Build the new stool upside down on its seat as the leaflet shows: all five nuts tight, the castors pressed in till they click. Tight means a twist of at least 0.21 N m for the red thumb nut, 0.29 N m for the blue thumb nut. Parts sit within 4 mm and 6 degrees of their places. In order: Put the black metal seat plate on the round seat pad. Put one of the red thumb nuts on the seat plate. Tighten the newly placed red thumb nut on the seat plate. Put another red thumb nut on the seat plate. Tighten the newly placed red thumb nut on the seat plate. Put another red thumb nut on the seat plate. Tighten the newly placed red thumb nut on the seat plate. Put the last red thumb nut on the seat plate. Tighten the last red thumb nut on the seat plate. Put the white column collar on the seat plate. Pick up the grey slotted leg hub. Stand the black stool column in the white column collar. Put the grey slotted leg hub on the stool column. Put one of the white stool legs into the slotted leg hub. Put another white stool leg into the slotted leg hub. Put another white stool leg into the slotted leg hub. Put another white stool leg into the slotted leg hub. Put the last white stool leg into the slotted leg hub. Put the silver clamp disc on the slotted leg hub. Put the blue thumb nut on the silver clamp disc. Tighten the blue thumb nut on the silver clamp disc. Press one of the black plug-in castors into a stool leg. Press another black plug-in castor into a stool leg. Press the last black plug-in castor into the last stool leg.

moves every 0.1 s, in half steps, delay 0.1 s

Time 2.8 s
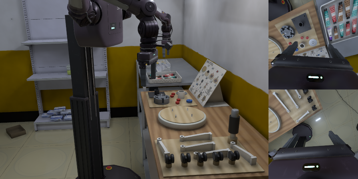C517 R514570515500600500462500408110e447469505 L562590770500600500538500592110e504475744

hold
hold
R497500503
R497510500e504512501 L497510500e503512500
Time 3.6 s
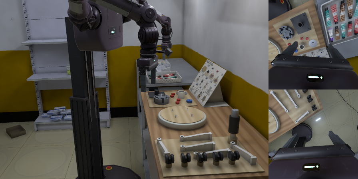C517 R514578515500600500462500408110e448474505 L562597770500600500538500592110e504481744

R497540500e506540500 L497540500e503542500
R497534500e501536501 L497532500e501538499
R496524499e500532503 L497522500e499532499
hold
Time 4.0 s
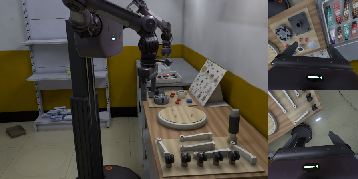C517 R514587515500600500462500408110e448483505 L562606770500600500538500592110e505491744

hold
hold
hold
hold
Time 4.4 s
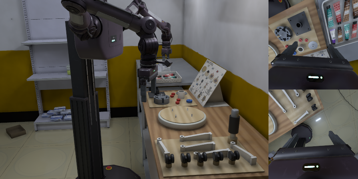C517 R514587515500600500462500408110e447485505 L562606770500600500538500592110e504492744

L496500499
L492510497500504500500
L483530494500514500500
L470558490500526500500e499530510
